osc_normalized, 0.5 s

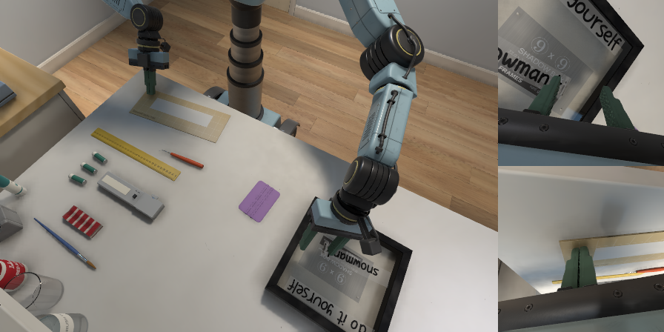R 388 -136 18, 54 20 -82, -35 94 0, 0. L 590 532 61, 43 -4 -90, 38 -90 22, 59. Camera 781 446 653, -43 -22 -88, -50 87 2

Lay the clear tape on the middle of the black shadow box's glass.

[0.000, 0.000, 0.000, 0.000, 0.000, 0.000, 0.91, 0.005, -0.093, 0.005, 0.000, 0.000, 0.000, -0.07]
